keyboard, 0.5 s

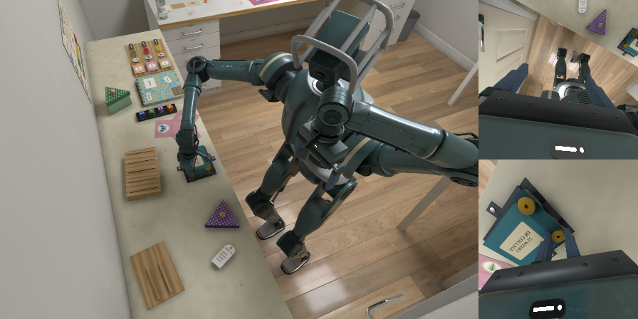R -177 1075 767, 0 100 -1, -14 -1 -99, 23. L 198 633 467, 0 100 0, -54 0 84, 110. Base. Camera 1114, 2 79 61, 100 -2 0

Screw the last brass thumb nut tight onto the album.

R> e59 x23
